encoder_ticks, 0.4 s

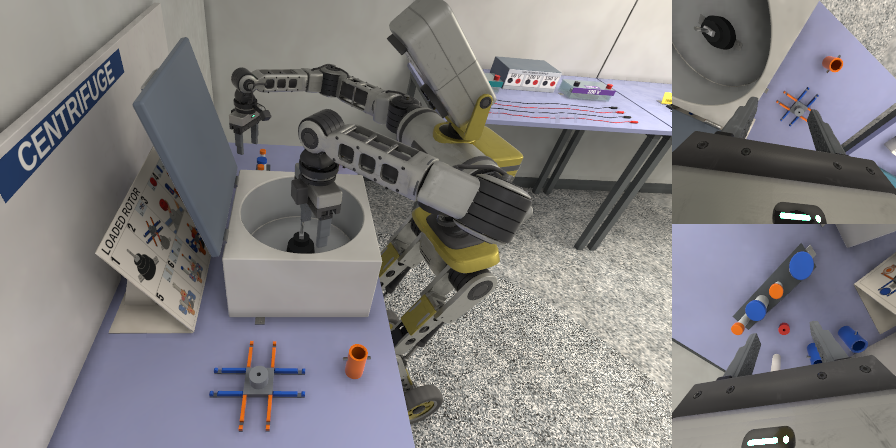R joints 86 69 -81 82 -92 96 -123, 458 -448 926, 0 0 -100, 70 72 0, 70. L joints 128 34 -110 95 -59 91 -119, 432 145 1071, 0 0 -100, -9 100 0, 70. Torso joints 357. Base. Camera 644 703 1585, -32 -70 -64, -94 34 10
3032,2833,1130,2983,1001,3140,650,70,3506,2434,800,3128,1379,3083,693,70,357,0,0,2048

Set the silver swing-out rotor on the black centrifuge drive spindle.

2944,2771,1109,2788,986,3018,620,63,3405,2461,734,3078,1289,2993,663,70,357,0,0,2048
